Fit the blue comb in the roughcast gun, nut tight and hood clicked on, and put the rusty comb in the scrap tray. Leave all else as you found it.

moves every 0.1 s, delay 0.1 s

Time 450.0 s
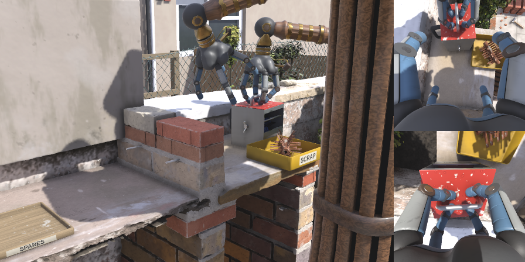C515 R557578660493600495401493488037t500476673i534500676m500532677r473500675e665517653 L523555620539582542591459495192t500606679i606500679m500394679r394500679e593462587

R501509499
R500503498
R499494498t500497503i497500499r503499500 L499500499500501501500
R499481498i498500500m500498499 L499501502498503503500
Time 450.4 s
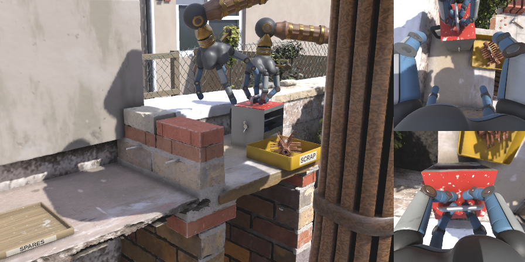C515 R558579661494600495401493488020t500480672i522500674m500520674r479500673e665517653 L523555620539582542591459495192t500606679i606500679m500394679r394500679e593462587

R502471499t500492505i509500506m500512506r490500506 L501501504496504505500
R510471502m501512505r489500506 L502502507494506508500
R521475507500500499500i508500504m501511504r490499504e515484502 L503504511493509511500
R532482514501500498500m500504501r496500501 L503505513492510512500
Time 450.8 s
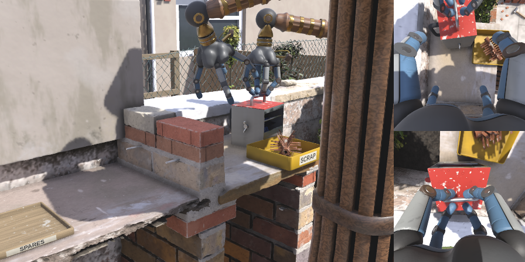C515 R561567662494600495401493488039t500470679i529500679m500530679r471500679e669511654 L523557623534588533594468490192t500606679i606500679m500394679r394500679e599466584

R539486519m500501500r499500500 L502505514492509512500
R543487519501500498500m500499500r501500500 L501505514493509513500
R544487519e532487491 L502505513493509512500e511516491
R543487519501500498500 L502505512492509512500e510515492
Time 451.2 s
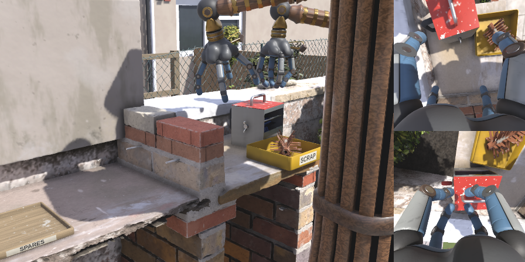C515 R579561670496600497401496488042t500469679i531500679m500532679r469500679e684506650 L524560630520597517596484479192t500606679i606500679m500394679r394500679e605473579

R543487519501500497500 L502504513492509512500
R543487520502500497500e530471492 L507505515492509512500
R541488519502500498500e531469491 L512505517493508511500
R535489515501500498500e522482491 L521503520496505506500
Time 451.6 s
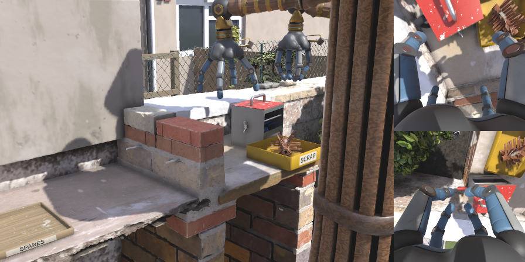C515 R596556679499600498401498488042t500469679i531500679m500531679r469500679e695499647 L525562635505600503595496468192t500606679i606500679m500394679r394500679e608479577

R524493510e513492493 L530502523
R511496504 L535502525501500500500
R502498500 L538501527e505501495
L540501528e504499496
